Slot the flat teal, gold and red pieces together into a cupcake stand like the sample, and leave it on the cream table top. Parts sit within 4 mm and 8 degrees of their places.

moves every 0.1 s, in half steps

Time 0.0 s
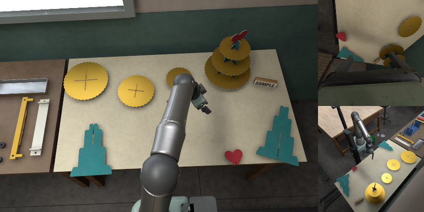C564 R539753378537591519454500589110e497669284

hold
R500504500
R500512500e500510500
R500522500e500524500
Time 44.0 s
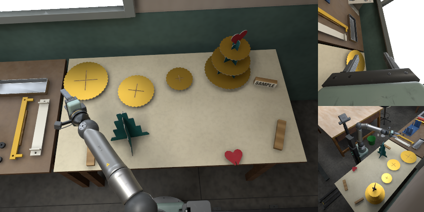C564 R393753384440530575506409541074e481718269

R489526513505512495500
R486542522507518495500
R484574536511528491500
R479598547513534488500
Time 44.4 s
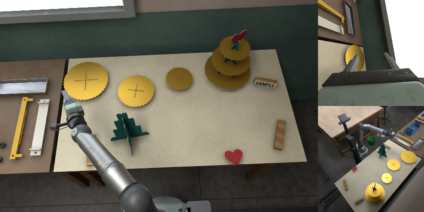C564 R390764389454528584506406535074e476720277

R482606552513536488500
R486606552513536486500
R490604552513534486500
R494602549513532488500
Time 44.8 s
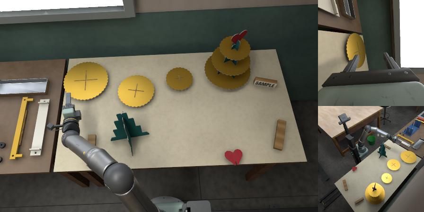C564 R387785399478524595505403525074e459729296

R498598549511528491500
R499586542509522493500
R500574536507520493500e450560552
R499560528505516495500
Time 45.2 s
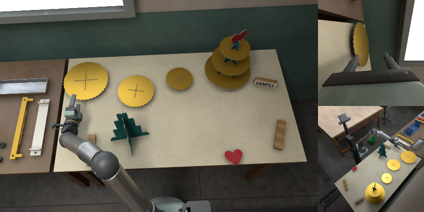C564 R386807410500516599502401516074e444743310

R501548522504512496500
R502530514504508498500
R501514508
R500502502500500500500
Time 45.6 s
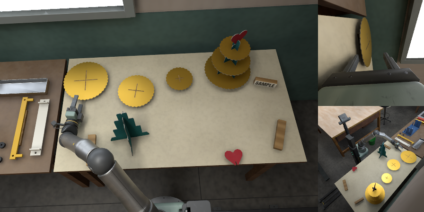C564 R386814414507514599501401513074e439750314

hold
hold
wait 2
R502500502
hold
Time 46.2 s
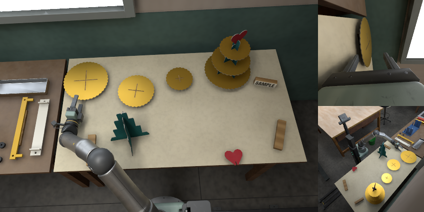C564 R386814414507514599501401514074e439750314

hold
hold
R502506514
R502512530
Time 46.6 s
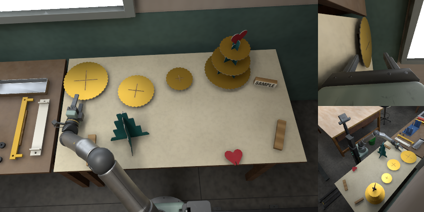C564 R386815416507514599501401514074e439750315

R503512540
R502504538
R502500536
R502500532
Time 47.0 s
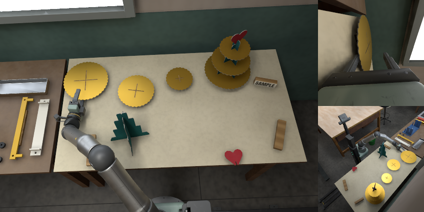C564 R387816424507514599501401514074e439755319

R502500520
hold
R500500500
R500500500500500500460
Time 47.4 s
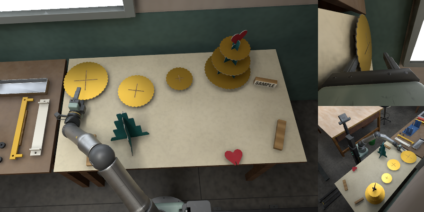C564 R387816426507514599501401514074e439756320

R500500500500500500460
R500500500500500500460
R500500500500500500466
hold
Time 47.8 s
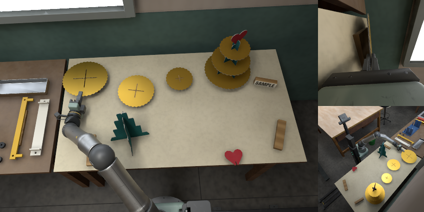C564 R387816426507514599501401514003e439756320

hold
R500498500
R500484500
R500468500
R500458500e515482494
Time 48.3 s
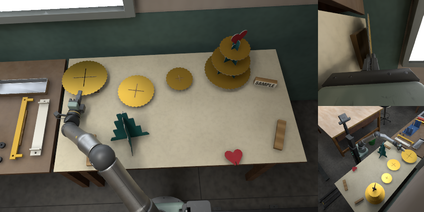C564 R387812426507514599501401514002e439754319

R500458500
R500462500
R500468500
R500482500
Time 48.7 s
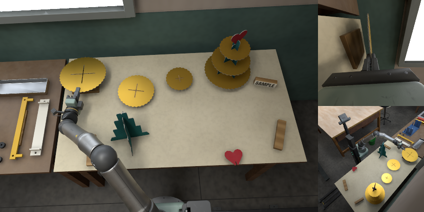C564 R387804426507514599501401514002e442750317

hold
hold
hold
R490482497498492500500
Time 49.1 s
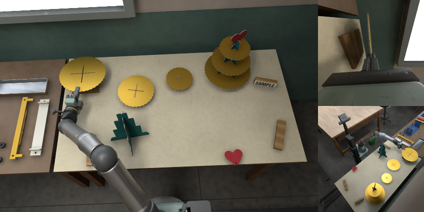C564 R387803426506514599501401514002e442750317

R479460494494482501500
R475438491490474501500
R472424487486466502500
R471410479486458500500
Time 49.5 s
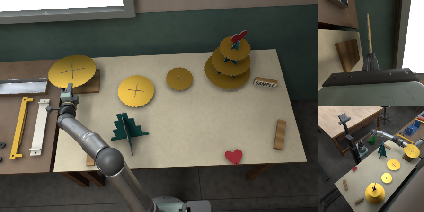C564 R381788424484523596497403523002e450741312

R479402474486452500500
R490400469490450499500
R502398464494448501500
R515404460498448500500
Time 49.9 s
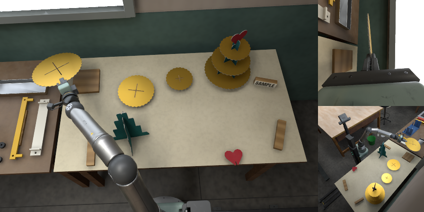C564 R379769417453529583488404526002e464730302

R533410456500448500500e566468462
R553418453504448500500e566474464
R567422454506450503500
R576438459508456503500
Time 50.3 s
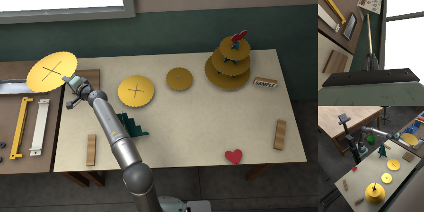C564 R392748406422526557479403516002e478724293

R574454465508464503500
R570468476507472505500
R565480484507478505500
R555488489504482504500
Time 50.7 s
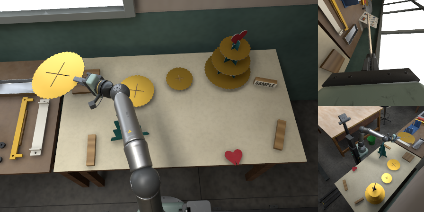C564 R405742400412521542480402507002e484722290

R543494493502486504500
R524498499
hold
R498500500
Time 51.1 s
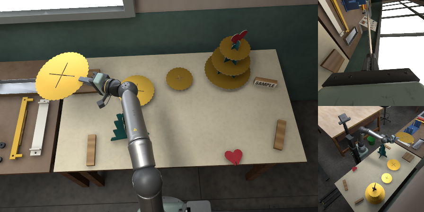C564 R411741400409519537481402504002e486722290

hold
hold
hold
B496500500
B486500500
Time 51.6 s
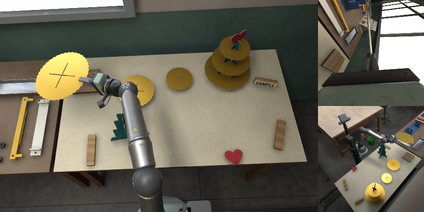C564 R412741400409520537481402504002e486722290

B472500500
B459500500
B450500501
B444501501
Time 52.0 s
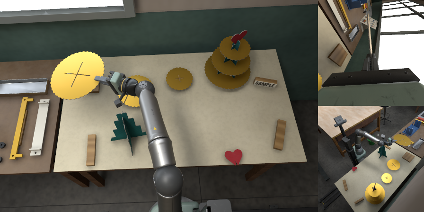C564 R428741400409519537481402504002e503722291

B442501501
B444500500
B451500500
B460500500
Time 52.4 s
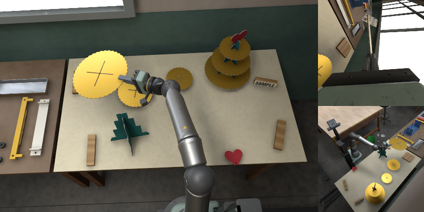C564 R455741401409519537481402504002e527722292

B472501501
B486501501
hold
hold
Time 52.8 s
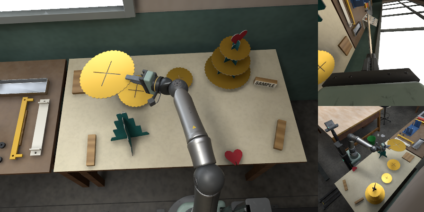C564 R460741401409519537481402504002e535722292

hold
hold
hold
R508504483500494502500
R518510464498486504500
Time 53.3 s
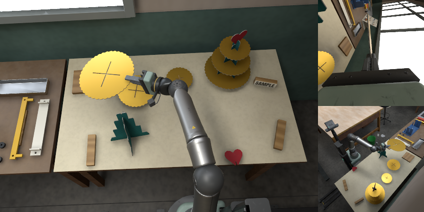C564 R460741400409519536481402504002e535722291

R532510444497478506500
R542512427497472508500
R550506410500466514500
R555502403500464516500
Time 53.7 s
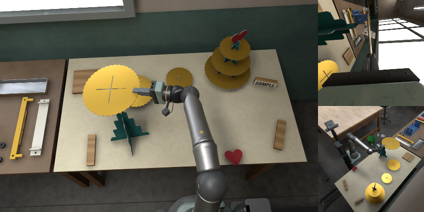C564 R469744383402512515488401502002e537721286

R554496409500470518500
R547498422502476518500
R531518452501484512500
R514538480501492506500
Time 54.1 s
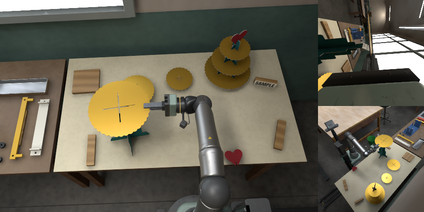C564 R479745367400501498499400500002e538720281

R504540496
R500530498
R500516500
hold
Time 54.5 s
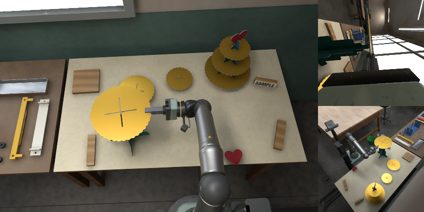C564 R480751367400500497500400500002e539720284

hold
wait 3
R498500500
R496500500
hold
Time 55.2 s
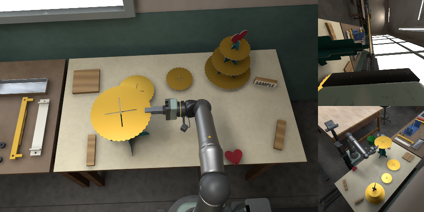C564 R479752367400500497500400500002e539720284

hold
hold
R502502500
R502506500
R502510500
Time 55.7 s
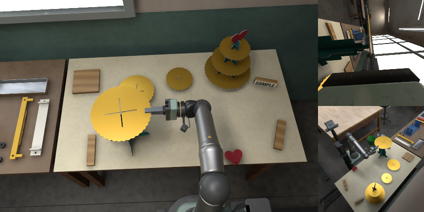C564 R480752367400500497500400500002e539720284

R500510498
R500510498
R500510500
R500506502500498500500
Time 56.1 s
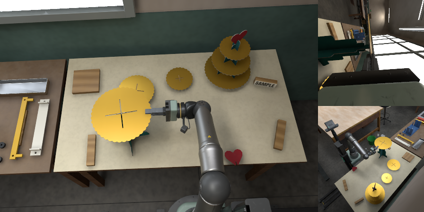C564 R480755366400500497500400500002e539720284

R500502502
hold
hold
R500516500
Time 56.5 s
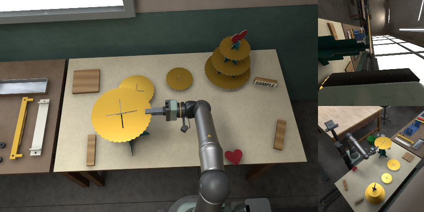C564 R480755367400500496500400500002e539721285

R500530500
R500530500
R500524500
R500518500
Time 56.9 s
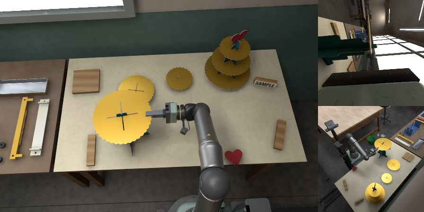C564 R480761367400500496500400500002e539721288

R500514500
R500508500
hold
hold
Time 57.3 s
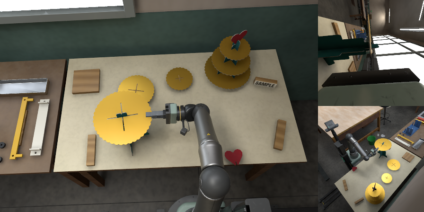C564 R480763367400500496500400500002e539722289

R500514500
R500530500
R500532500e510506515
R500524498
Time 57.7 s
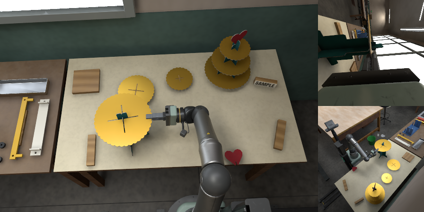C564 R480768367400500496500400500002e540722291

R500518500
R498514500
R500508500
hold
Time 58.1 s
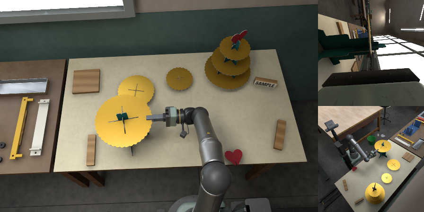C564 R480771367400500496500400500002e541723292

hold
R500520500
R500542500
R500552502
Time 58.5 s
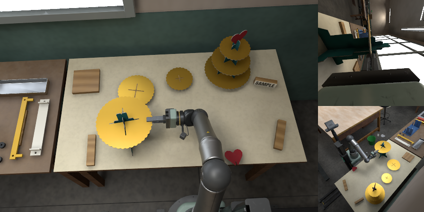C564 R480777367400500496500400500002e541724295

R500554500
R500556500
R500554500
R500546500
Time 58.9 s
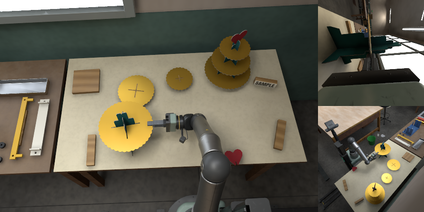C564 R480788367400500496500400500002e542727302

R500538500
R500528500
R500520500
hold
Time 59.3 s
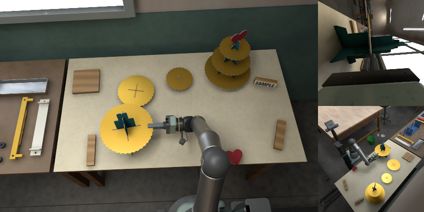C564 R480795367400500496500400500002e543729307

R500502500
hold
hold
R500518500
R500536500
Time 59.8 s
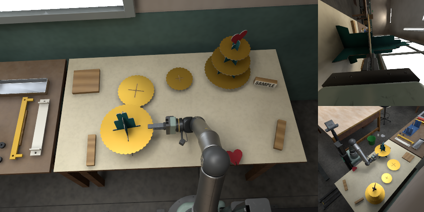C564 R480798367400500496500400500002e543730308

R500546500e512518531
R500548500500500498500
R500546500499500492500
R500542500501500490500
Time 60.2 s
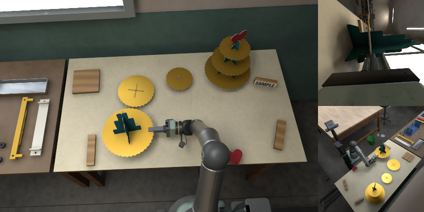C564 R480807367400503496497400500002e544733314

R500534500501500492500
R500526500
R500518500
R500514500
